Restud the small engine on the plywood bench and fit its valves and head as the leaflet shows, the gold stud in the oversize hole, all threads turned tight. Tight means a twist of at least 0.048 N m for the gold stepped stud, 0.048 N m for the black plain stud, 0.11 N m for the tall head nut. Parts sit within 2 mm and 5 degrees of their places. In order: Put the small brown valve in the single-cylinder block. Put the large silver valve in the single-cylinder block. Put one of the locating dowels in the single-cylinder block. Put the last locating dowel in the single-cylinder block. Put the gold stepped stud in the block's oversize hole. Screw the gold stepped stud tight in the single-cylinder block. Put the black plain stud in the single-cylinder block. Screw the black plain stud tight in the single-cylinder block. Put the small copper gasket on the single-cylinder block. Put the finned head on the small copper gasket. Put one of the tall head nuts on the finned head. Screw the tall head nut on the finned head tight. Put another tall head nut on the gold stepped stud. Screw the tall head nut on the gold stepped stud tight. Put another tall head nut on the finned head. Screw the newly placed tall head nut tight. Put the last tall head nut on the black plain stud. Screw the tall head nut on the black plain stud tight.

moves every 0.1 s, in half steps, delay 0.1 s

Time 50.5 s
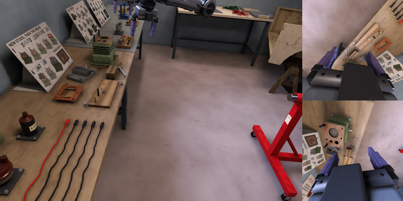C534 R461588627492598483594513532094e507491693 L497584510488599504410491457093e578552554

hold
B501502502
B505507508
B509514516
B514520523
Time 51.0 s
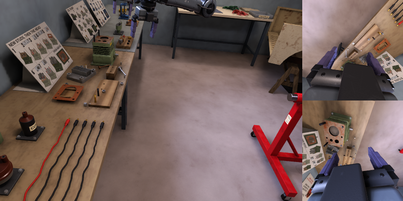C534 R459588621492598483593513534094e502491688 L498585505487599504411491454093e577552551

B518527530
B521533538
B524539544
B527544549
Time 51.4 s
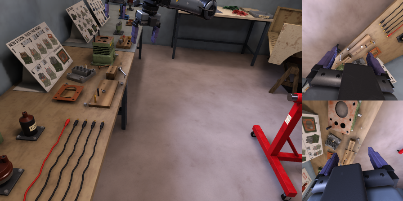C534 R450588591495598482589513544094e485491663 L501585481487599503417491445093e575552535

B530548554
B532552558
B533555561
B534557563
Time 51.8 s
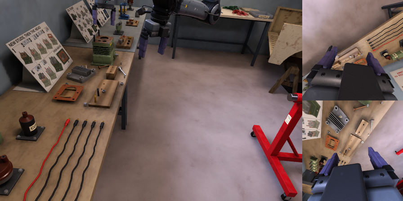C534 R442588543498598482579513560094e464491620 L512584443487599500428491431093e575552511

B535558565
B535558565
B535558565
B534557564
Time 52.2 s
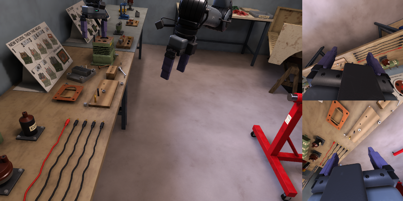C534 R443588487502598482566513574094e450491568 L533584404487599498444491418093e580552483

B533555562
B531551558
B529548553
B527543549
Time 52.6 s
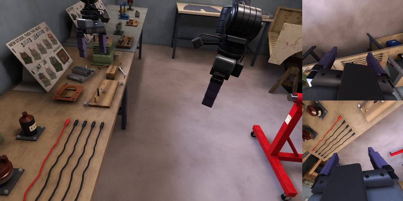C534 R455588439505598482551513585094e446491519 L558584374488599495460491409093e590552460

B524538544
B521533537
B518527530
B514521524
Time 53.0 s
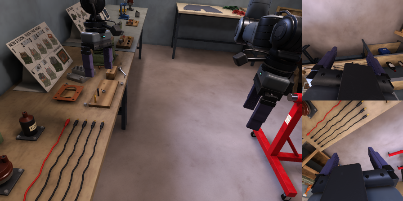C534 R467588408507598483540513591094e449491487 L577584356488599494471491405093e599552445

B509514516
B505507508
hold
hold
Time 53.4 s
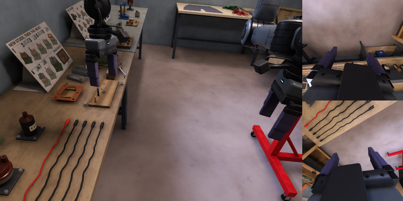C534 R471588401507598483537513592094e450491479 L583584352488599494474491404093e602552442

hold
hold
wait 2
R500502500 L500502500
R500512500e500512500 L500512500e500512500
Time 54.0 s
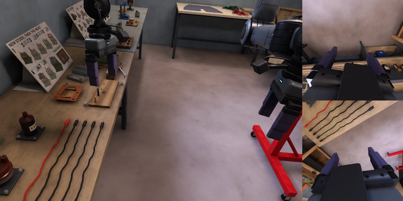C534 R471588401507598483537513592094e450491479 L583585352489599493474491404093e602552442

R500524500e500526500 L500526500e500526500
R501536502e500536500 L500536500e500536500
R500544500e502542499 L500544500e499538502
R500548500e502544499 L500546500e497540503
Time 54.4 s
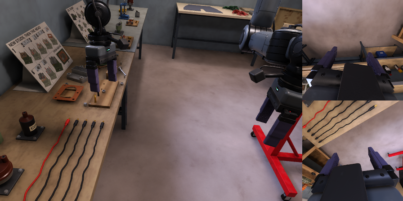C534 R471596401507598483537513592094e450499479 L582593352489599494474491404093e601559442

R500546500e502542499 L500546500e498540501
R500542500e500540500 L500542500e500540500
R500540500e500540500 L500538500e500540500
R500538500e500540500 L500538500e500540500
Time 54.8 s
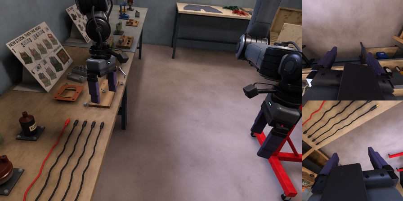C534 R471606401508598483537513592094e451508479 L583602352489599494474491404093e601568442

R500538500e500540500 L500540500e500540500
R500540500e500540500 L500540500e500540500
R500540500e500540500 L500538500e500540500
R500538500e500538500 L500538500e501540498
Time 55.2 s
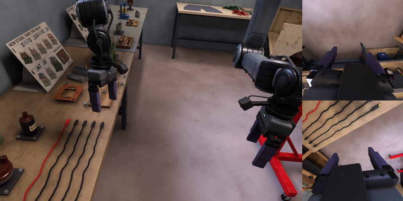C534 R471615401508598483537513592094e451517479 L583611352489599494474491404093e601577442

R502538501e500538500 L500538500e502540501
R500538500e500540500 L500540500e500540500
R500540500e500540500 L500538500e500540500
R500536500e500538500 L500536500e501540498
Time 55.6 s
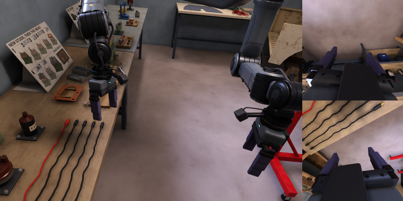C534 R471623401507598483537513592094e451526479 L582620352489599494474491404093e601586442

R500526500e498534501 L500528500e503540497
R500516500e498520501 L500516500e503526497
L500504500
R499500498
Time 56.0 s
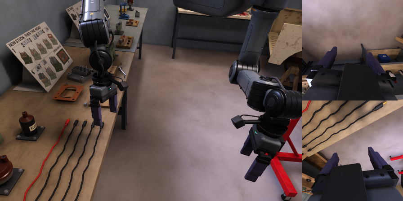C534 R471627401508598483537513592094e450531479 L583624352489599493474491404093e602592442

hold
hold
hold
R493498519497510503500
R483496541492524506500
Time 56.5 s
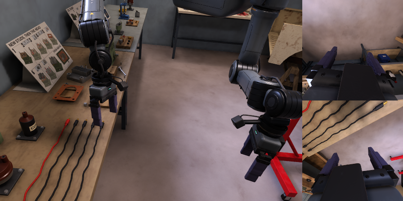C534 R471627401507598483538513591094e449531481 L583624352489599493474491404093e602592442

R470492565486538507500
R464488580480550507500
R457486592475560508500
R451484599473566507500
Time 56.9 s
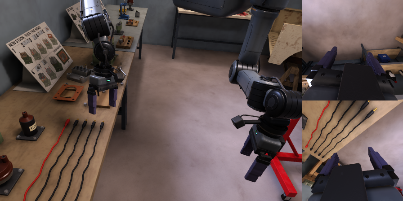C534 R464625416494595470564527572094e437533504 L582624352488599494474491404093e602592442

R446484602472568505500
R444482601473568501500
R441482604476568496500
R441484606479566492500
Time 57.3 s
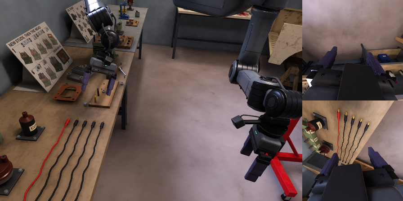C534 R452620439473588460589538523094e433533533 L583624352488599494474491404093e602592442

R443484607482566489500
R443482607483566487500
R442482609485566488500
R444484609487566486500
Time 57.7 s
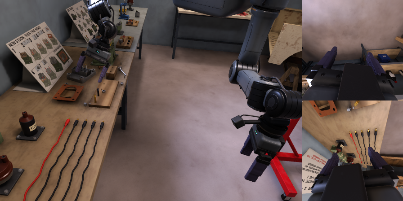C534 R439616464461585466591530470094e437527557 L583624352489599494474491404093e602592442

R447482608487566488500
R446482610486566490500
R448480610484566492500
R450478611485566494500
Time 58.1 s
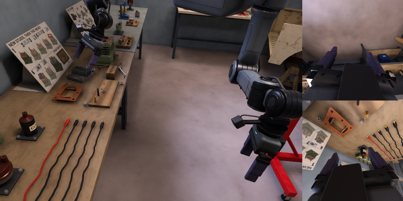C534 R427612488454586478565516426094e443518575 L583624352489599494474491404093e602592442

R456478612487564494500
R460478611492560492500
R469476616499552487500
R482474615507544483500
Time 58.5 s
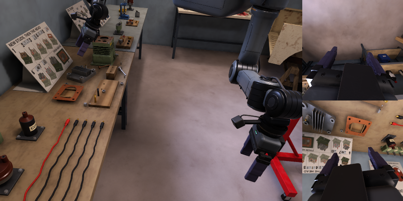C534 R417607514452588494524506403094e452508587 L583624352489599494474491404093e602592442

R503472606514532479500e529480532
R520474590515522475500
R527480563512514476500
R528486543511506482500
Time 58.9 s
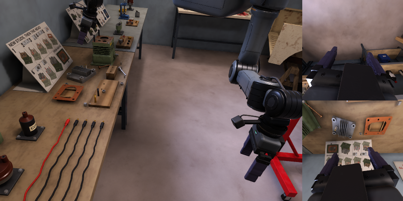C534 R419601536467594511503512401094e458503593 L583624352489599494474491404093e602592442

R518492519
R505498503503500497500
hold
hold
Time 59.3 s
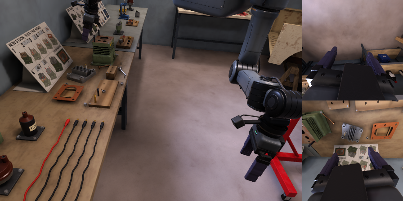C534 R422599540473595515502516401094e458503593 L583624352489599494474491404093e602592442

R505514512500496500500
R510528525502492499460
R516540541506484493460
R517552552508478486460
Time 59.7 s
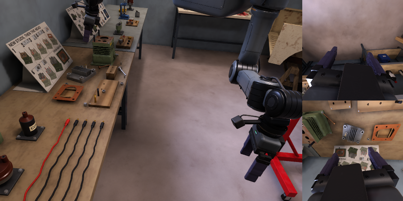C534 R423604543474595515507518402094e460502595 L583624352489599494474491404093e602592442

R518564565511472476500
R518572573513468468500
R514576572510468461468
R509580567509470459500
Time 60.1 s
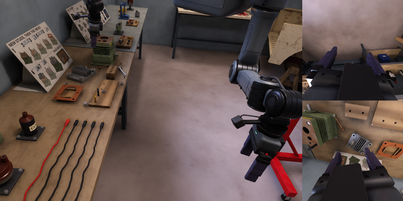C534 R427619559490598520533522408060e459503593 L583624352489599494474491404093e602592442

R504584561506476460500
R504586557504482462500
R501588550502486463500
R497586543500490467500
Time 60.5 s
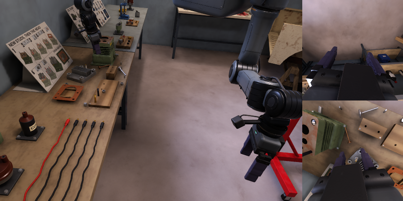C534 R428638572517596524553512416049e449515583 L583624352489599493474491404093e602592442

R495574534498494475500
R493562525498496483500
R495544519501498490500
R497528510
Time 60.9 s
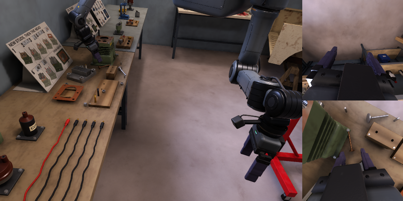C534 R427654579533591524558500419049e444529571 L583624352489599493474491404093e602592442

R497514503501500498500
hold
hold
hold
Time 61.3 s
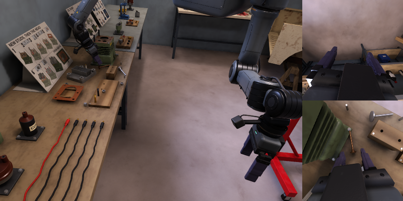C534 R427657579535591524558499419049e443531569 L583624352489599493474491404093e602592442

R501514502499500502486
R501528502e496520484
R502540501500498500500e495530472
R501544498
